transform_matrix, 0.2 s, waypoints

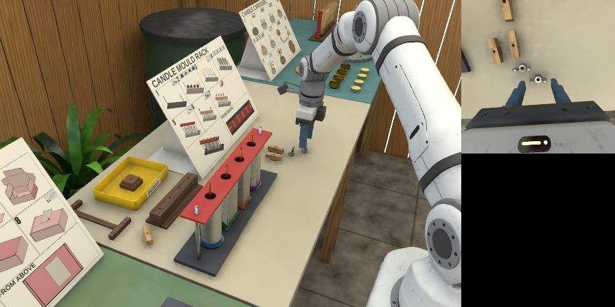R 488 -514 45, -1 1 -100, 10 -99 -1, 53. Base. Camera 150 509 686, 42 -72 -55, -86 -51 1
matrix: 0.995 0.102 -0.006 0.488 0.102 -0.995 0.006 -0.514 -0.006 -0.007 -1.000 0.045; gripper: 0.053
base: 0.000 0.000 0.000

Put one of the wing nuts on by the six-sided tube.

matrix: 0.995 0.102 -0.007 0.488 0.102 -0.995 0.007 -0.514 -0.006 -0.007 -1.000 0.026
